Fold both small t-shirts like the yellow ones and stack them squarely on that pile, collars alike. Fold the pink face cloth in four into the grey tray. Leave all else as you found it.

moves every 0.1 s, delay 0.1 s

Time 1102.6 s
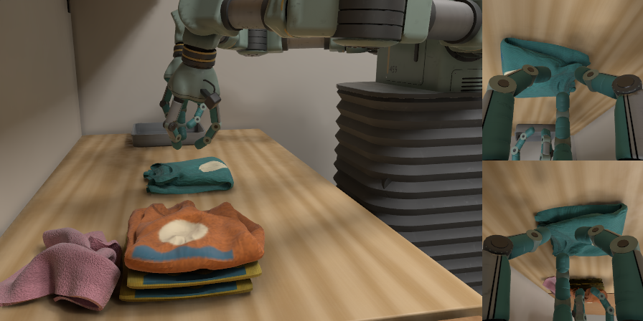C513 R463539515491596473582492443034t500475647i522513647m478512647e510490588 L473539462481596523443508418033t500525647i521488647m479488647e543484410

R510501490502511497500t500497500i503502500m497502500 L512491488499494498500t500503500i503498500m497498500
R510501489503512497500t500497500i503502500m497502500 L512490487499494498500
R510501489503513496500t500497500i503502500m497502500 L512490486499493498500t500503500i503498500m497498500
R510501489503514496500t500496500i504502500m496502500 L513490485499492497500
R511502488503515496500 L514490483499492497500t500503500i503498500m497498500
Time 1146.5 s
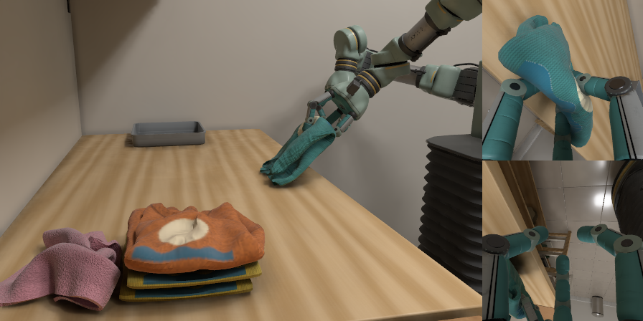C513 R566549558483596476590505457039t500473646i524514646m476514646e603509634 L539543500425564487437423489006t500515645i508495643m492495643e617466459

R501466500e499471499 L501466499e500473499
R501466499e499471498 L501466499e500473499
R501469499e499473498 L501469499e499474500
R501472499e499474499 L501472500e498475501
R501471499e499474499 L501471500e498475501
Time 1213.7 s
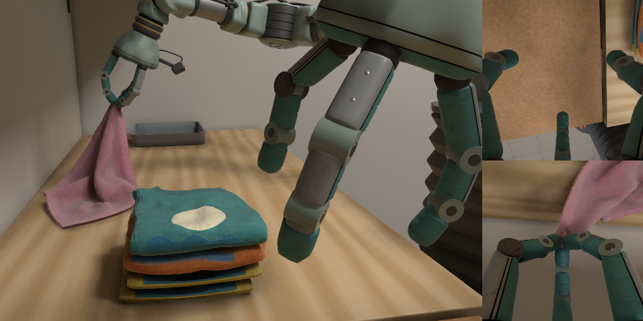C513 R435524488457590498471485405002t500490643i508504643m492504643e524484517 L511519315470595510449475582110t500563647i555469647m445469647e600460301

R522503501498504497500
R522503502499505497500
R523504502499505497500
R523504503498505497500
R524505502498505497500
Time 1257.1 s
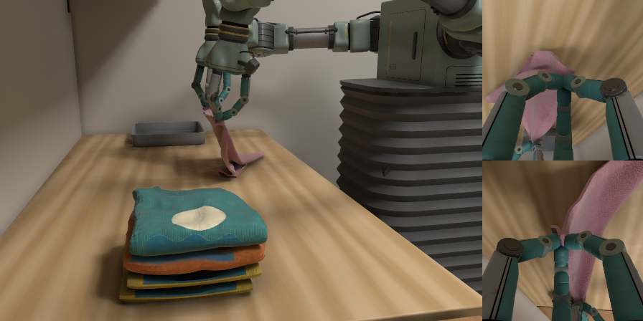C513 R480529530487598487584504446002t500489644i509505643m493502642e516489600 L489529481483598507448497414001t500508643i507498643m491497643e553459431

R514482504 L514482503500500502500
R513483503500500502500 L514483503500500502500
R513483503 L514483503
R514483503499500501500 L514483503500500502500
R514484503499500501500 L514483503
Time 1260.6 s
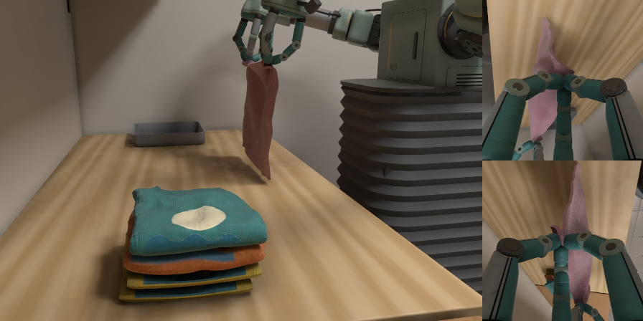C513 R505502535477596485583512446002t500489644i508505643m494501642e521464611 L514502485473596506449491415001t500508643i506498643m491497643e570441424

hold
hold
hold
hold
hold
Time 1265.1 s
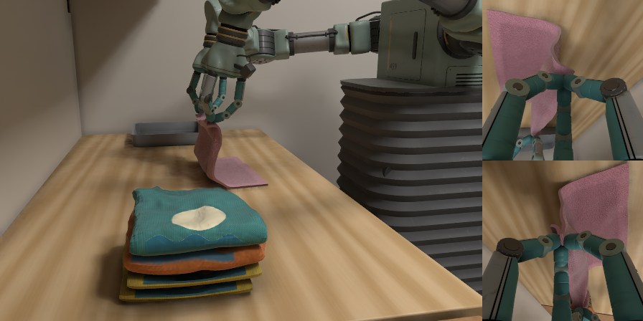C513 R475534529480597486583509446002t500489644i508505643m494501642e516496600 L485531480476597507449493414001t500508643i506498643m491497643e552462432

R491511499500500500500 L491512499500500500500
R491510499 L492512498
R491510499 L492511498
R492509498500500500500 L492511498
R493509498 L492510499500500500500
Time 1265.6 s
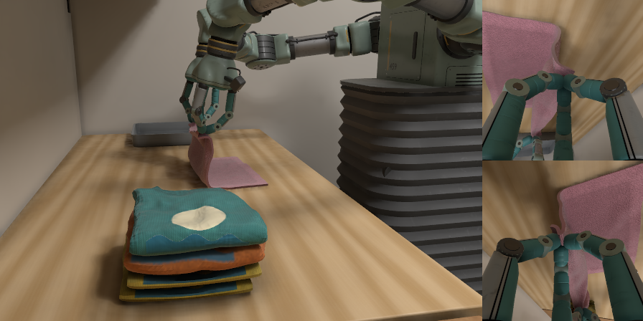C513 R471540529480597486583509446002t500489644i508505643m494501642e516500596 L480538479477597507449494414001t500508643i506498643m491497643e549467434

R493509499 L493509499
R493508500 L494509499
R494507500 L494509499
R494506499 L494509499
R495506499 L494508499
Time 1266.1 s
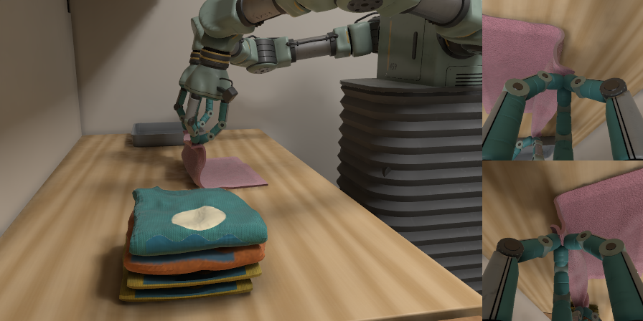C513 R468544528481597486584509446002t500489644i508505643m494501642e516502594 L477542478477597507449494414001t500508643i506498643m491497643e548470435

R495507499 L495508499
R495507499 L495508499
R495506499 L496507500
L497505500
R499501500
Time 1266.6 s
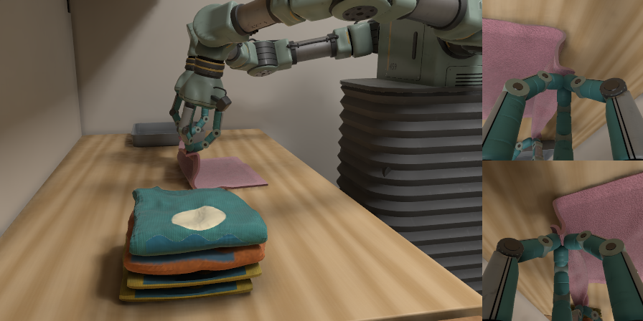C513 R465548527481597486584509446002t500489644i508505643m494501642e517504592 L474546478477597507449494414001t500508643i506498643m491497643e546473437

hold
hold
hold
R503497501500500501500 L504497501
R505496501500499502500 L507496501500499501500
R507495502 L509496501500499502500
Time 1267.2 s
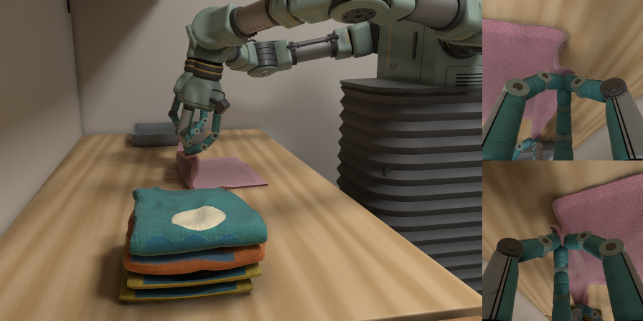C513 R464548527480597486584509446002t500489644i508505643m494501642e517504592 L474547478477597507449494414001t500508643i506498643m491497643e546473437

R508495502500499502500 L510496502500499503500
R509495502500499503500 L511496502
R509495502499499503500 L511496502500499503500
R509496502499499503500 L511496501499499503500
R509496502499499503500 L512496502499499503500
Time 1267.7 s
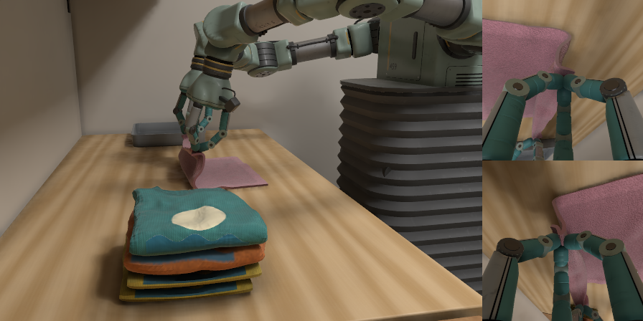C513 R467547528477596485584512447002t500489644i508505643m494501642e517505595 L477545478473596506451492413001t500508643i506498643m491497643e548472434

R510496502500499503500 L513497502499498503500
R511496502500499504500 L514497503500498503500
R512497503500499504500 L514498502500498503500
R512498503500499504500 L514497502500499504500e506496493
R512498503500498504500 L515498503500499504500
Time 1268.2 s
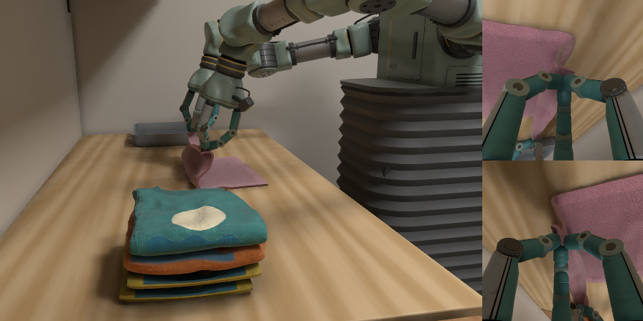C513 R472546529471595485584517448002t500489644i508505643m493501642e518505600 L483545479468595505453489412001t500508643i506498643m491497643e551470429

R513499503499498504500 L515498503499499504500
R514499504499499505500 L516500503499499504500
R515501505499500505500 L516501504499499504500
R515502505499500505500 L517502505499499505500
R515504505499500505500 L517503505499500505500
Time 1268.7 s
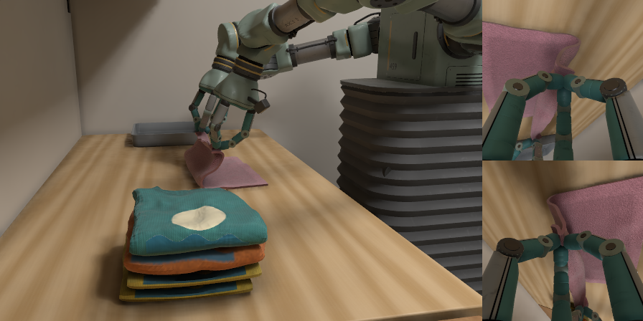C513 R477546530465592483583522449002t500489644i508505643m493501642e519507605 L489545480462592503455485412001t500508643i506498643m491497643e554468426

R515505505499500505500 L517505505499500505500
R516506505499500505500 L517506505499500505500
R515507505499501505500 L517507505499500505500
R515507505499501505500 L516507505499500505500
R514507504499500504500t500520487 L515507504500500504500e501504498
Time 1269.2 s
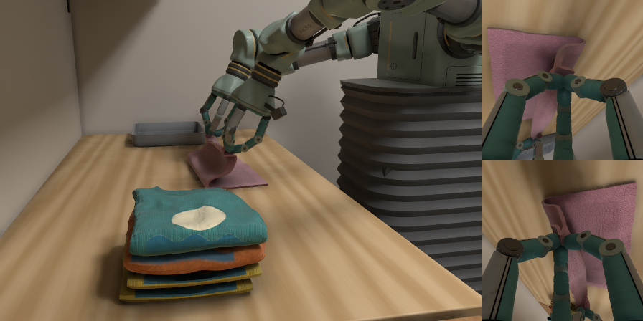C513 R482549532459589482581527449002t500489644i508505643m493501642e520510609 L495547482456590502457481412001t500508643i506498643m491497643e555469424

R513506504499500504500 L513507504500499504500
R512506504499500503500 L512506503500499504500
R511507504499500503500 L512507503499500503500
R510508503499500503500 L511507503499500503500
R509507503500500503500 L510507503499500503500
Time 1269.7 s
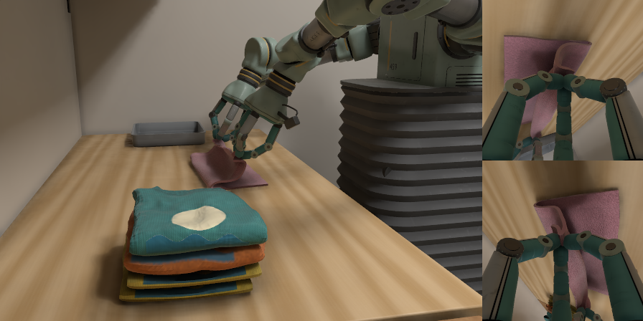C513 R487552533454587481580531448002t500489644i508505643m493501642e522514612 L500551483451587502458478412001t500508643i506498643m491497643e556471423

R509507502500500503500 L509507503
R508507503 L509507503500500502500
R507507502499500502500 L508508503500500502500
R506506502499500502500 L508507502500500503500
R506506502499500502500 L507507502
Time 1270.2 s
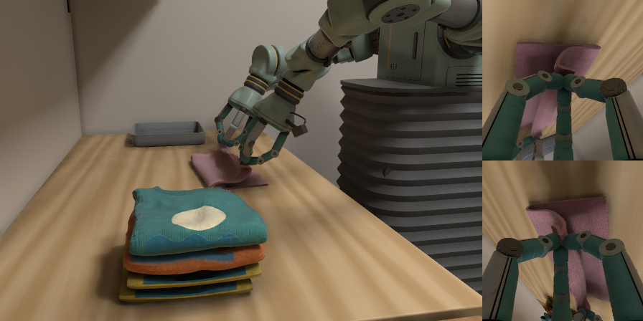C513 R490555534451585481579533448002t500489644i508505643m493501642e524517614 L503554484448585501459476412000t500508643i506498642m491497643e555474423

R506506502500500502500 L507507502499500502500
R506506502500501502500e505512500 L506507502499500502500
R506506501500501502500e504510500 L506506502
Re504510500
L502501500500500501500
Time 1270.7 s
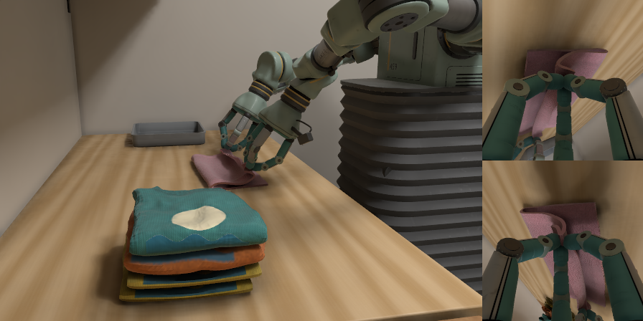C513 R492559534449584481577535447002t500489644i508505642m493501642e526521614 L505558484446584501460474412000t500508643i506498642m491497643e555477423

hold
L501499500
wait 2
R501499501500500501500 L502499501
L504500501
R501500501 L506501502500500501500
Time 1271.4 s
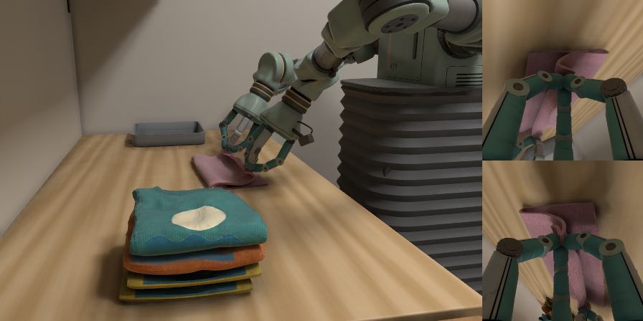C513 R492559534448584481577536447002t500489644i508505642m493501642e526522614 L505558484445584501460474412000t500508643i506498642m491497643e555478423

R500500500499500502500 L507501502
L508501502499499502500
R500500500499500502500 L508501502e497500503
L508501502499499502500e497500503
R501500500500500502500 L507501503500500502500e497496503
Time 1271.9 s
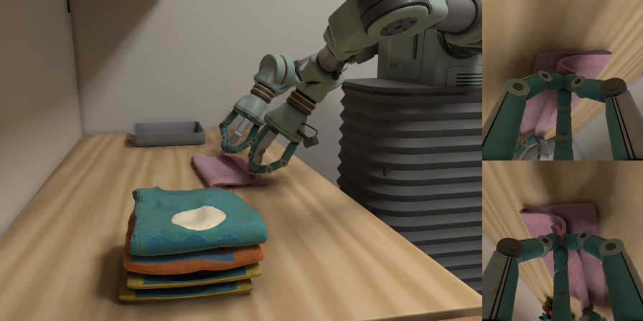C513 R492559534447582480577537447002t500489644i508505642m493501642e527523615 L508559485444583500461473412000t500508643i506498642m491497643e554479424

R501500500 L506501504e491481516
L505500502e488464525
L504499500e490464523
R501499501 Le495478514
hold
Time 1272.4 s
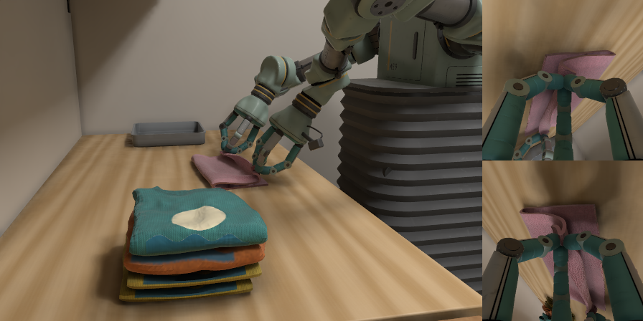C513 R492560534445581480576538447002t500489644i508505642m493501641e527524615 L510560486442581500462472412000t500508643i506498642m491497643e551470430

hold
hold
hold
Rt500518489i478488484m520491485 Lt500484491i479510484m524511483
Rt500508496i490494494m508498495 L501499501t500495497i491504494m513505493e501507496
Rt500495501i504502502m494506503 L501499501500500499500t500507502i505495502m498496501e502510494
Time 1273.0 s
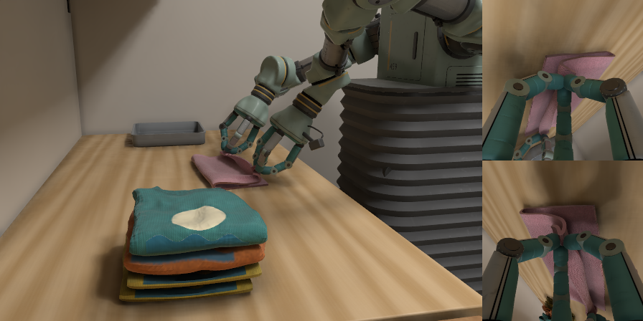C513 R492560534445582480576538447002t500489644i508505642m493501642e527524615 L510560485442582500462473412000t500508643i506498643m490497643e551467431

R502498500500500499500t500490503i510506504m489509505 L502499500500500498500t500511503i510493504m493494503e503511493
Rt500487503i513507504m486511505 Lt500515504i514490504m490491503e503508493
Rt500492502i509505503m490507503 L502498500500500498500t500509502i510494503m492494502
R501498500500500499500t500495500i506503501m494504501 Lt500506501i507496501m494496501e502508495
R501498500t500497500i503502500m496502500 Lm496498500
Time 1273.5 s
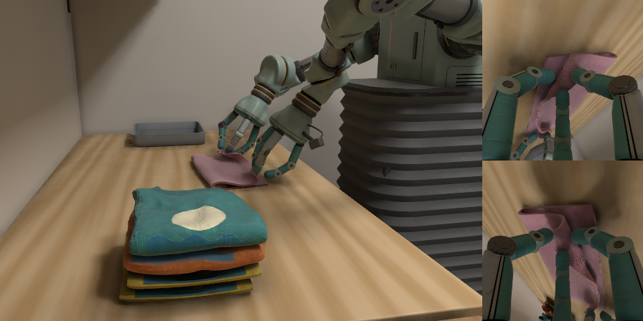C513 R492560534446582480576537447029t500477647i519511647m481511647e527524615 L510560485444583500461473412027t500522647i519489647m482489647e552471429

R501498500500500499500 L501499501500500499500t500503500i503498500m496498500e503511492
R501498500500500499500i502501500 L501499500500500499500e503510493
hold
L501499500500500499500
hold
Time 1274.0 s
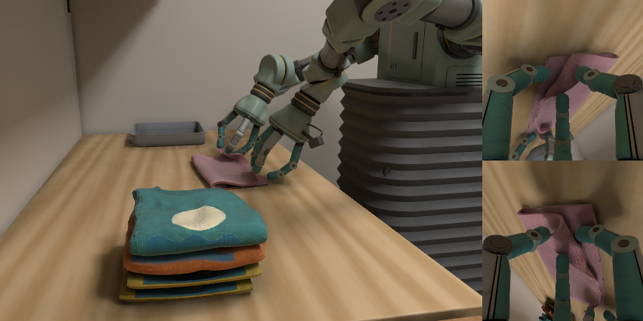C513 R492560534447583480577536447035t500475647i522513647m478513646e527523615 L511560485446584500461474412035t500526647i522487647m478487647e553474427

hold
hold
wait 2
R503499500500500499500 L502499501
R503499501 L503499501500500499500e502507495
R504499501501500498500 L504500501500500498500e502509495
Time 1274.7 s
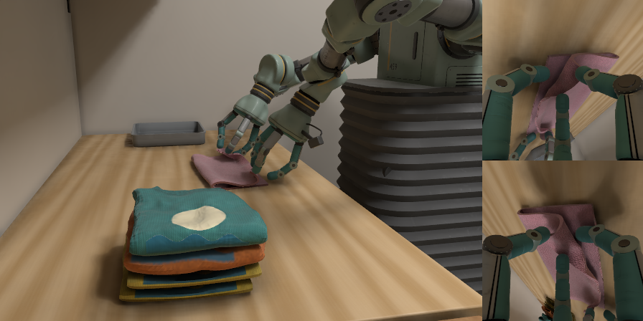C513 R492560534448583480577536447036t500474647i523513647m478513646e527523615 L511560486446584500460474412036t500526647i522487647m477487647e553474427

R504499501501500498500 L504500501501501497500e504510493
R504499501501500497500 L504500501e502506497
R505500501 L504500501501501497500e502503497
R505500501500500497500 L504499501
R505500502 L504499501500501497500
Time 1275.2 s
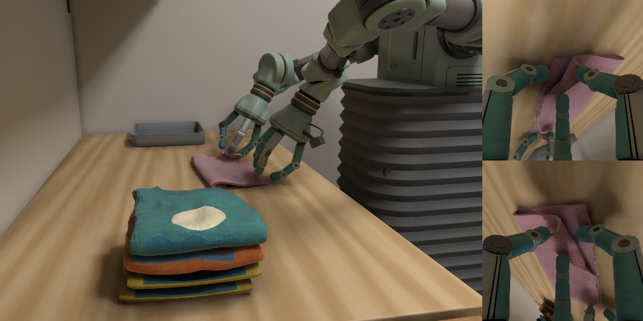C513 R494560535451585481578534448036t500474647i523513647m478513646e526522615 L512560486449586501458477412036t500526647i522487647m477487647e554476425

R505499502500500497500 L505499502500501497500
R506499502501501497500 L505499502500501497500
R506499502501501497500 L505499502500501496500
R507499502501500496500 L506499502500501496500
R507499502501500496500 L506499502501501496500
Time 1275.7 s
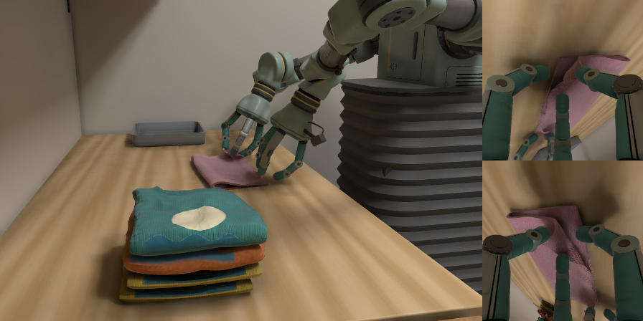C513 R496561535454587482579531447036t500474647i523513647m478513646e526521615 L514560487453588502456479413036t500526647i522487647m477487647e554476425

R507498502501500496500 L507499502501501496500
R508499502501500496500 L507499502501501496500
R508499502500500496500 L507499502500501496500
R509499502500500496500 L507499502500501496500
R509498503500501496500 L507498502500501495500
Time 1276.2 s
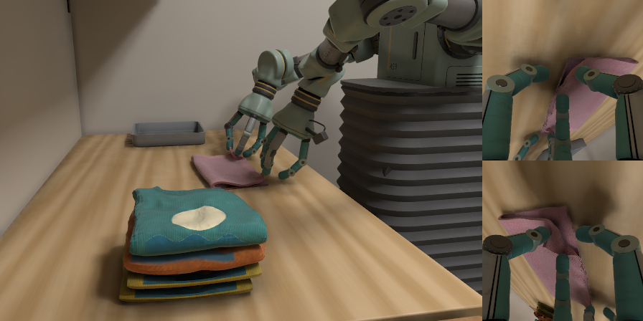C513 R499561536460590483581526448036t500474647i523513647m478513646e525520615 L516561487459591503454482413036t500526647i522487647m477487647e554475424

R510497503501501496500 L508498503501502495500
R511497504501501496500 L509497503500502496500
R513496504501501496500 L510497503500503496500
R513495504500501496500 L510496503500503496500
R513495504500501495500 L510495503500503496500
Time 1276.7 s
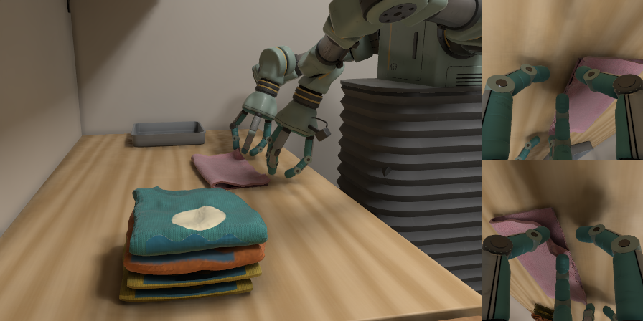C513 R503560537465592484582522447036t500474647i523513647m478513646e525517616 L520560488465594504450485415036t500526647i522487647m477487647e554474424

R512494504500501495500 L509495503500502496500
R510494503501501495500 L508494503500502496500
R507493502501501496500t500499500 L506494502500502496500
R504493501500501497500 L504494502500503496500
R502492500500501497500 L503494501500503497500t500501500i501500500e500492503
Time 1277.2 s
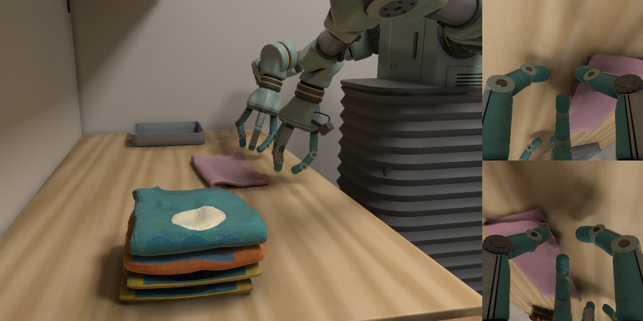C513 R507558539471594485582517445036t500474647i523513647m478513646e524514617 L523558489471595506446488416036t500526647i522487647m477487647e555472424

R501491500500501497500 L502493501500503497500e500491503
R501491500 L501491500499503498500i501499500m499500500e501491501
R501490500500501498500 L501490500499503498500e501493501
R501490500500502498500t500499500i501501500m499501500 L501490500499503499500
R501489500500502498500 L501489500500503499500
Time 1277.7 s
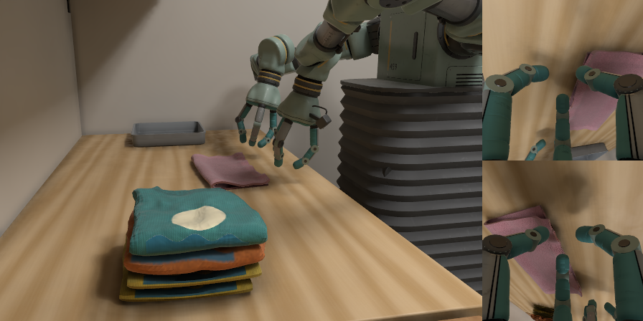C513 R507555538474595485582514444036t500474647i523513647m478513646e523511616 L524556489475597506442490419037t500527647i523486647m477487647e555469425

R501490500500502498500 L501489500500503499500t500501500
R501490500 L501489500500503499500
R500490500500501498500m499500500 L500489501
R501490500 L500489501499502499500
R500489500500501498500 L500489500499502499500i501500500m499499500
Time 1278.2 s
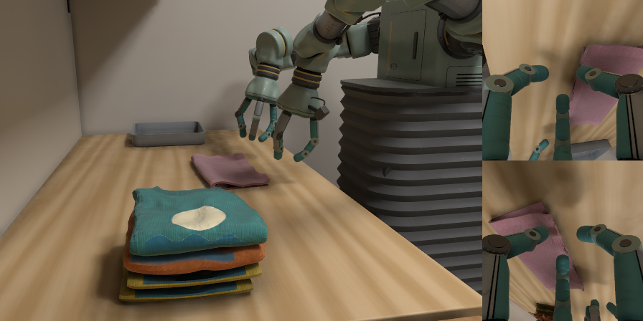C513 R507551538477596486581511442039t500473647i524514647m476514647e521507616 L523551489476597507439490421038t500527647i523486647m477487647e556465424

R501489500 L501489500499503499500
R501490501500501499500 L501490500
L501492500
hold
R501498500
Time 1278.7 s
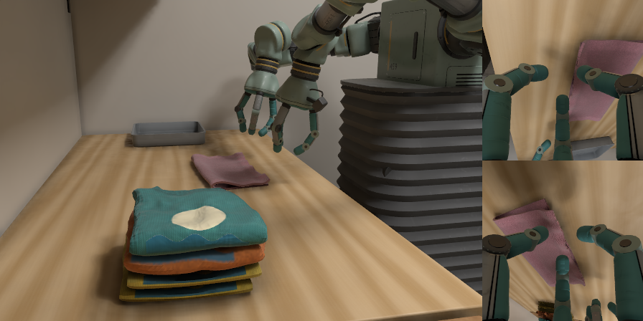C513 R507548538478597486580510441039t500473647i524514647m476514647e521503616 L523548489477597506437490423040t500527647i524486647m476486647e557463425

hold
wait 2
R498499500500502499500t500499500i501501500m499501500 L502498496501501500500t500502500i501499500m499500500
R496499499499504497500t500498500i502501500 L503497492t500503500i502499500m498499500
R493499499499507496500m499501500 L504496487501502500500
R492499498498508496500t500498500i502501500m498501500 L504495486501502500500t500503500i502498500m498499500
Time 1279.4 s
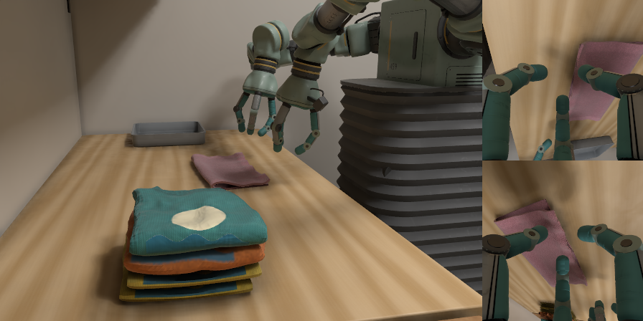C513 R506548538479597486579508439041t500471647i525515647m475514647e521503615 L524547488478597507436491423043t500530647i525486647m475485647e559463423

R491499498499508496500 L503495484501502500500
R491499498498509495500t500497500i502501500m498501500 L503495483501502501500t500503500i503498500m497498500e516498485
R489499498498510495500 L504495480501502501500e518497485
R488499498498511494500t500497500i503501500m498501500 L504495478501503501500t500503500i503499500m497498500e520499483
R487500497498512494500i502501500m498501500 L505495477501503500500
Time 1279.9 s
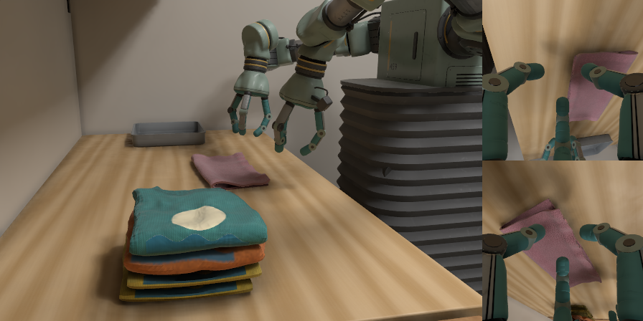C513 R502548537484598486571501429047t500468647i527516647m473516647e520502614 L525546480477597510434492425050t500533647i528483647m471483647e565462417

R486500497498512493500t500498500i503501500m497502500 L505495475501503500500t500503500i503498500m497498500
R486501497498513493500 L505496475502503501500t500503500i503498500
R485501497498513493500t500497500i502501500m497502500 L504496474502503501500t500503500i503498500m497498500
R485501497498513493500m498501500e498504490 L504497474502504501500t500504500i503498500m497498500
R485502497499513494500i502501500m498501500 L504498474502504501500i503498500m497498500
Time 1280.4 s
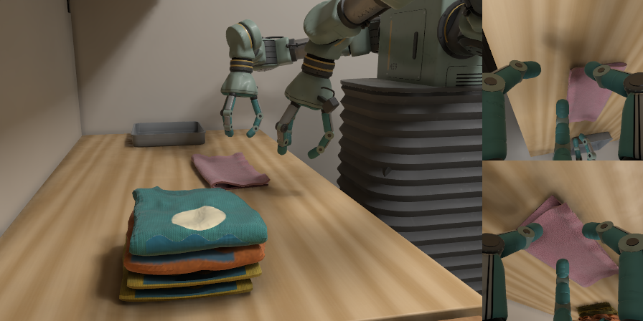C513 R496549536492599485556492418054t500465647i530517647m469518647e519502612 L526544470477596513431493428059t500538647i532481647m468481647e576463408

R486504497499513493500 L504499475502504501500t500504500i504498500m496498500
R487506497499512494500t500498500i502501500m499501500 L504499476502504501500
R487507497500511494500 L503499478502504501500t500504500i504498500m496498500
R489509498500510494500i501501500m499501500 L503499481502504502500
R490509498500509495500 L503499483502503502500t500504500i504498500m496498500
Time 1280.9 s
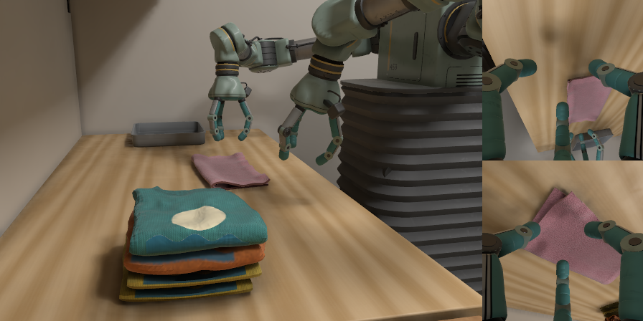C513 R490551534499599485540487409059t500462647i532518647m468519647e518503608 L527544459477596518426495433069t500543647i537479647m463479647e587467401

R490510499500508496500t500499500i501501500m498501500 L503499484502503501500t500503500
R491509498500508496500 L503498485502502501500t500504500i503498500m497498500
R492508498500507496500m499500500 L502498487502502501500
R496505499
L501498496
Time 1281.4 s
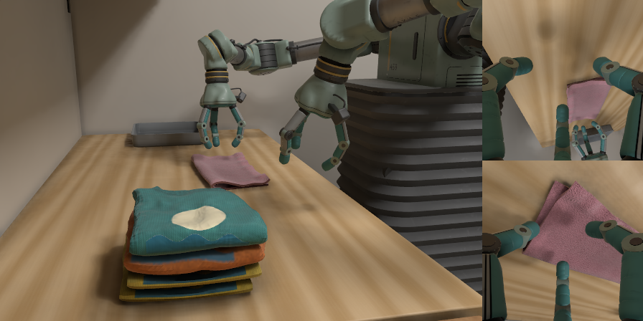C513 R486556533504599485528485405061t500461647i533519647m466520647e518504604 L528544452475594522424495435078t500548647i541476647m459476647e594470397

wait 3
L501499501
hold
hold
L500499502
hold
hold
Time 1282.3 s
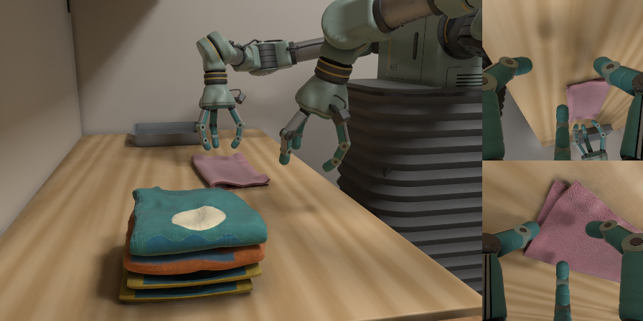C513 R486556533504599485527484405061t500461647i533519647m466519647e518505603 L528544452475594522424495435079t500548647i541476647m459476647e595470396

hold
R500501501
R499504502
R499508502
R499511503
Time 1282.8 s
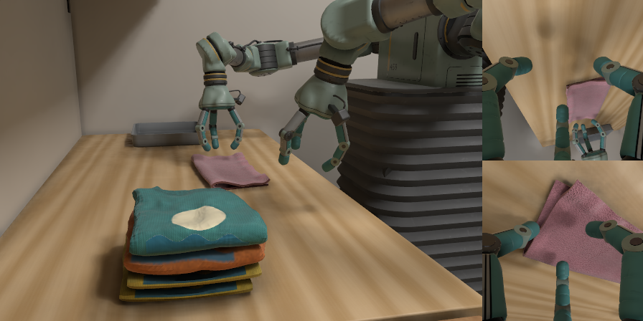C513 R485557533504599485527484405061t500461647i533519647m466519647e518505603 L527544452475594522424495435079t500548647i541476647m459476647e595470396

R499512503
R499512503500501500500
R499511503
R499509502
R500505502
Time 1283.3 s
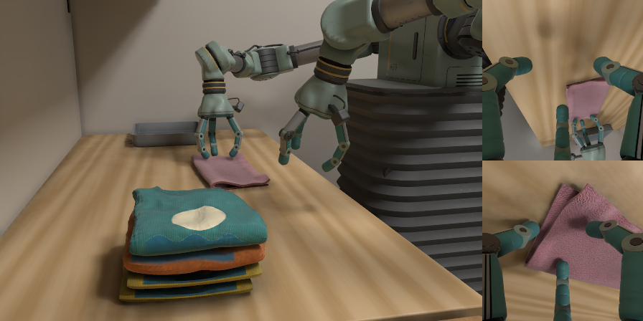C513 R484563534504599485526484405061t500461647i533519647m466519647e519508603 L527544452475594522424495435079t500548647i541476647m459476647e595470396

hold
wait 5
R500499502
hold
hold
R501499501
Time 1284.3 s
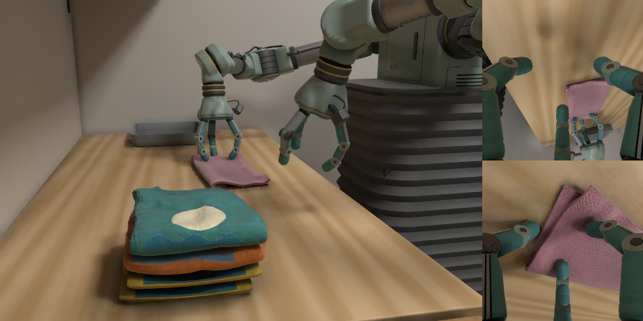C513 R484564535504599485526484405061t500461647i533519647m466519647e519509603 L527544452475594522424495435079t500548647i541476647m459476647e595470396

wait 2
R501500501
hold
R501501500
R501502500t500499500
Rt500499499
hold
R501501501499500500500t500503499i496498499m504498499
Rt500511498i486492496m513492496
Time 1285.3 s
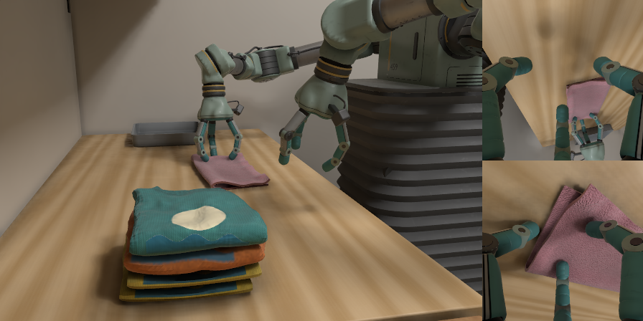C513 R484564535504599485526485405061t500461646i533519647m467519647e519510603 L527544452475594522424495435079t500548647i541476647m459476647e595470396

R501501501498500500500t500518496i478487492m521488492
R501500501497500499500t500525492i470483485m530483486
R501500501t500523491i473484485m527484486
R501500501497500499500t500514496i486492494m515491494
R501500501497500499500t500504501i495499501m505498501
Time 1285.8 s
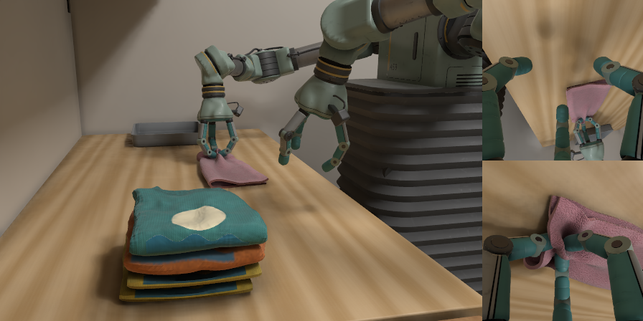C513 R484565534505598483526482405008t500485640i509503637m490505638e519511604 L527544452475594522424495435079t500548647i541476647m459476647e595470396

R501501501497500499500t500501502i499502503m501501503
R501501501497500499500t500500501i500502502m500501502
R501502501497500499500t500497501i505504503m496503503
R501501501496500499500t500495502i508506504m492504504
R501501501496500499500t500494503i509506505m491505505
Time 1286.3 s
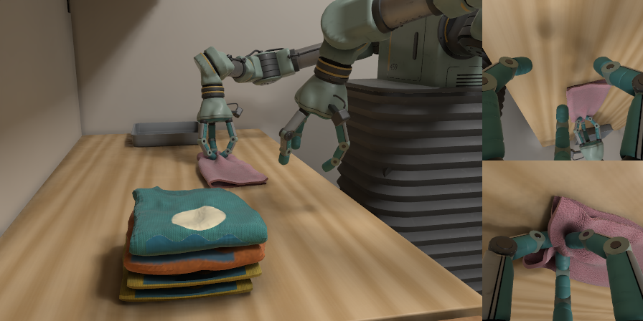C513 R484565534506597479526478406014t500484643i512506642m488507642e520512605 L527544452475594522424495435079t500548647i541476647m459476647e595470396

R501501501495500499500t500495504i505504504m494503504
R501502502495500499500t500499502i498500500m502499500
R501503502494500498500t500508498i486492494m514492493
R501503502494500498500t500517492i475486485m525485484
R501502501493500498500t500520489i473484480m527484480
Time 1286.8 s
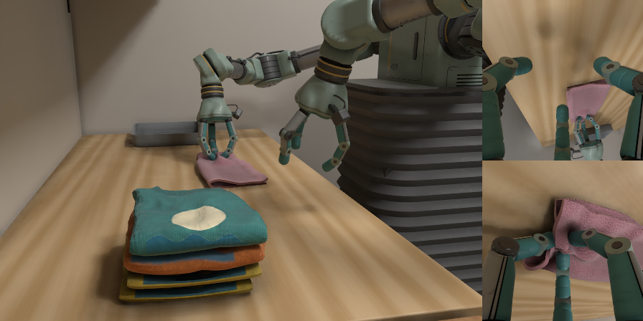C513 R484565534508595471525469408008t500488643i510506643m489507643e521515608 L527544452475594522424495435079t500548647i541476647m459476647e595470396

R501501502492500498500t500518489i477487482m524485482
R502501501492499498500
Rt500517490i477487483
hold
R501502500
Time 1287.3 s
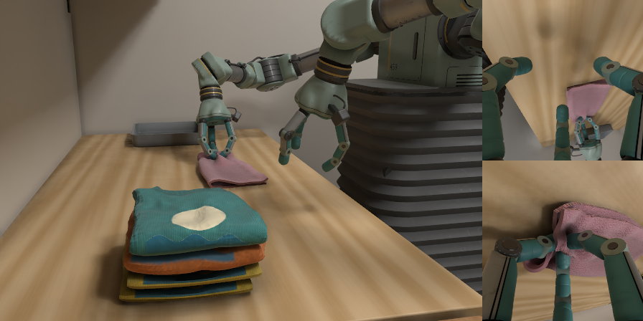C513 R484565534510592463525461411006t500490642i510505642m490506643e523517611 L527544452475594522424495435079t500548647i541476647m459476647e595470396

hold
L501499501
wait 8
R501497500501500500500
R502494499502500500500
R502491498503500500500t500517490
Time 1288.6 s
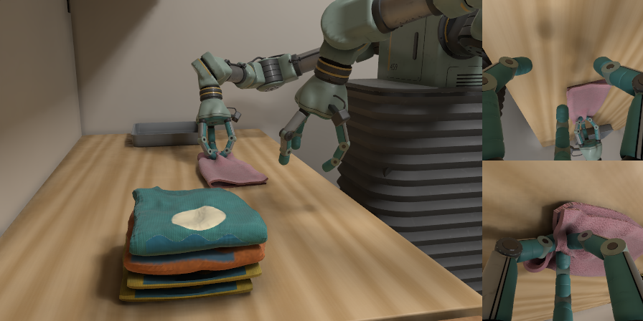C513 R484565534510592463525462411006t500490642i510505643m490506643e523517611 L527545452475594522424495435079t500548647i541476647m459476647e595470396

R502489498504500501500m524486482
R502486498505500501500i477487482
R502485498505500501500
R502485497505500501500t500518489
R502486496506500502500
